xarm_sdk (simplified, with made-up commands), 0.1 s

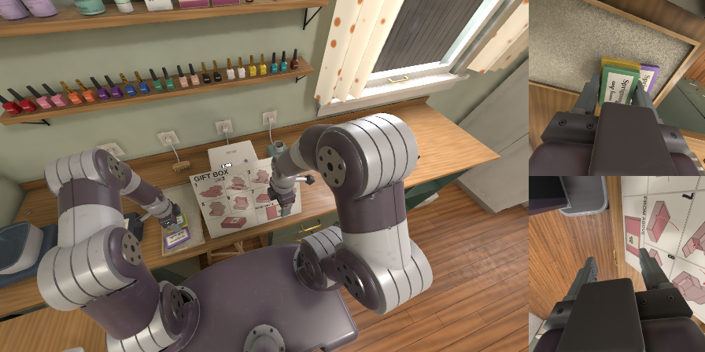R 291 -171 203, -1 0 -100, 100 8 -1, 70. L 409 241 58, 1 0 -100, -99 -14 -1, 53. Base. Camera 11 -22 814, 55 -18 -81, -31 -95 0
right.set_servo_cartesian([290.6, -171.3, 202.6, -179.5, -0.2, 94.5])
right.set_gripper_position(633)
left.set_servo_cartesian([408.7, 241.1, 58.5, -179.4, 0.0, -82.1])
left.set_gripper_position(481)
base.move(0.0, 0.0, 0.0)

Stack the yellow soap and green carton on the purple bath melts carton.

right.set_servo_cartesian([290.5, -171.4, 202.6, -179.6, -0.1, 94.5])
left.set_servo_cartesian([374.9, 248.9, 56.3, -179.4, 0.0, -80.0])
left.set_gripper_position(411)
base.move(0.1, 0.1, 0.0)
